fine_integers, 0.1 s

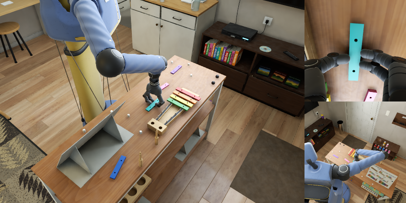R 511 -349 9, 0 -1 -100, -89 46 0, 21, tips 0 -24 159, 15 20 160, -15 20 160. Base. Camera 701 -1465 1131, -13 71 -70, 98 18 1
51060,-34859,865,16355,-26737,117,2136,0,-2353,15873,1517,2033,16048,-1517,2034,16043,0,0,0

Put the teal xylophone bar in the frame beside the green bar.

51085,-34877,796,16350,-26735,114,1955,0,-2253,15773,1517,2017,16015,-1517,2019,16010,1,0,-2
